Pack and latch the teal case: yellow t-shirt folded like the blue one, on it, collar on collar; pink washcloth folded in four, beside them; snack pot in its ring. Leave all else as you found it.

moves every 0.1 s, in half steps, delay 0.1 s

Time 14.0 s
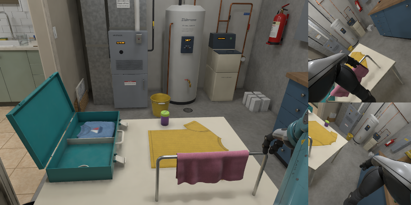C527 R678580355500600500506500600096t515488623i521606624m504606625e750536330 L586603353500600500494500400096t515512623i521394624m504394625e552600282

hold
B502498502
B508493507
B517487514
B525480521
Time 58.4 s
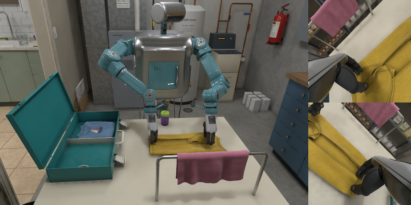C527 R502668471499599515508515401035t515522625i521571625m504572626e444577512 L571665464499599517492483598035t515478624i521429625m504429626e605621544

R500498493482500498500 L501500488484500499500
R501496491481500499500 L502500487482500498500
R501498491481500499500 L501500484482500498500
R502498489479500498500 L501498481483500500500
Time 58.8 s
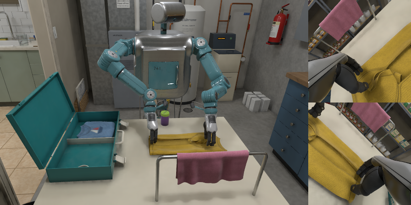C527 R502668469499600503508503400035t515522625i521571625m504572626e443578512 L571665461500600506491494599035t515478624i521429625m504429626e605622546

R501500488479500498500 L502500479483500500500
R502500487481500499500 L503500478482500498500
R502498482482500498500 L501500477482500498500
R501498481481500496500 L501498474484500499500
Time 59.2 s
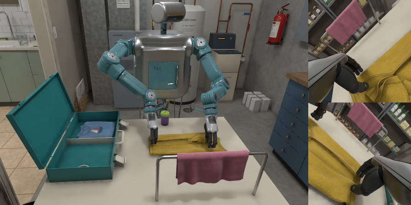C527 R503668465501599489508489401035t515522625i521571625m504572626e443580513 L572665456501600493492507599034t515478624i521429625m504429626e606624547

R500494476482500498500 L503496471486500500500e497494493
R504490466486500500500 L504490466488500499500
R504486469 L503484471
R502484482 L499482484
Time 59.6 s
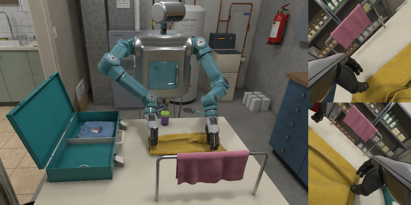C527 R503666458502597477508477403035t515522625i521571625m504572626e444582513 L572663449501599484492516598034t515478624i521429625m504429626e604622545

R500476493 L496478495
R499472497503500499500 L493474500
R498470499504500501500 L492474502
R499470502504500501500 L487474501503500499500
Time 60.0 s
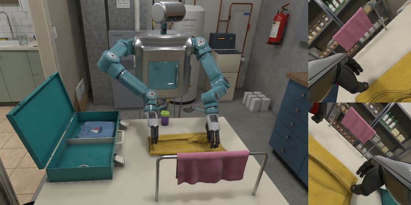C527 R503661457502598478508478403035t515522625i521571625m504572626e443580513 L571659448502599484492517598034t515478624i521429625m504429626e604621544

R499466502504500501500 L484474501
R498468503504500501500 L484474501502500501500
R498468503504500501500 L486476503502500501500
R498470503 L486476503
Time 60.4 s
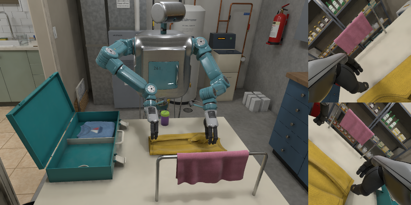C527 R503654458501598481508481402035t515522625i521571625m504572626e441574513 L568653449501599485492515599034t515478624i521429625m504429626e603620542

R499478502503500499500 L489482502
R499488502
L500498500
hold
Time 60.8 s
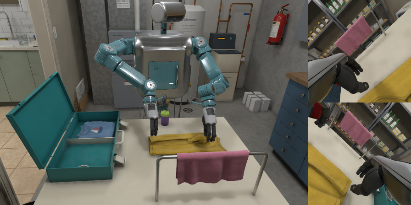C527 R503650458502598483508483402035t515522625i521571625m504572626e440571513 L566650449501599485492515599034t515478624i521429625m504429626e602619541

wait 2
B501500500
B509503500
B524508500
R503504495 B538512501
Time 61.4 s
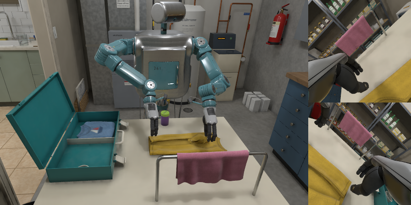C527 R503649456502598482508482402035t515522625i521571625m504572626e440570512 L567649447501599485492515599034t515478624i521429625m504429626e603619540

B546514501
B546514501
B538512500
B524508500
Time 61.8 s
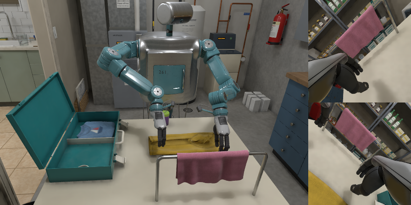C527 R513650435502599483508483402035t515522625i521571625m504572626e450571490 L576650425501599486492514599034t515478624i521429625m504429626e612619518

hold
L497496505500500500500
hold
hold
